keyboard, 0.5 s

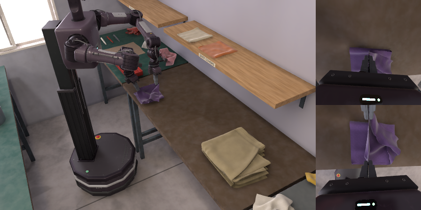R -212 1105 1692, 29 96 3, 52 -13 -84, 2. L -87 1105 1754, 2 99 -16, 43 -15 -89, 2. Base. Camera 1176, -4 59 80, 100 7 0

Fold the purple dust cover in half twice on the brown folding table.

R> a10 f24 w11 k5 q1 l2 z2 L> a8 f24 w15 k5 l3 x2
